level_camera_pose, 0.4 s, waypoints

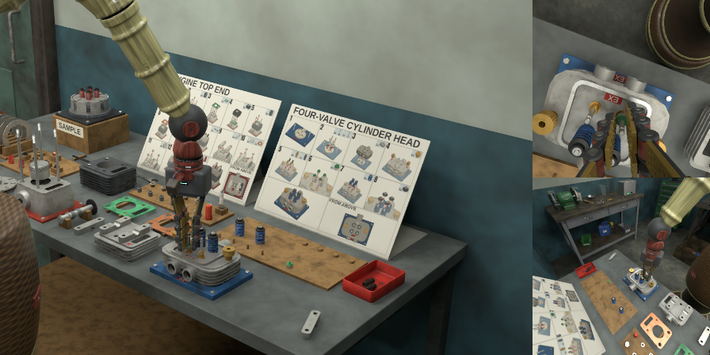R -148 840 1640, 0 100 1, -96 0 28, 12. Base. Camera 929, 1 38 92, 100 -3 0
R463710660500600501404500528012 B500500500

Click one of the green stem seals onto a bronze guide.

R463709660500600500404500528027
